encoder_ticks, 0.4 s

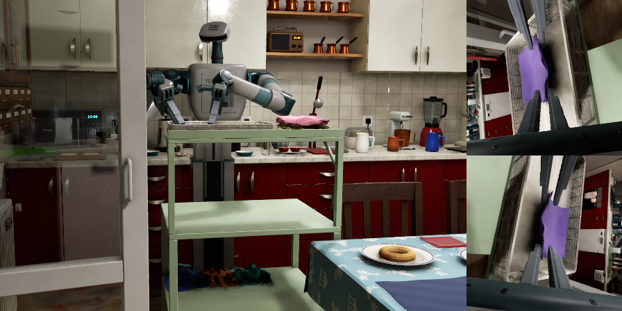R joints 51 32 -20 96 -130 82 -72, 806 -269 1181, 68 35 -65, 69 0 72, 15. L joints 75 2 -67 80 35 -74 -27, 803 -152 1181, 68 -30 -66, -70 0 -72, 15. Torso joints 840. Base. Camera 2793 -467 1301, -97 20 -12, 20 98 1
2627,2407,1822,3135,573,2983,1234,15,2904,2070,1288,2955,2448,1201,1741,15,840,0,0,2048

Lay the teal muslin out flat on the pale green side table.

2643,2429,1827,3180,601,3041,1268,15,2918,2085,1306,3012,2482,1146,1755,15,840,0,0,2048
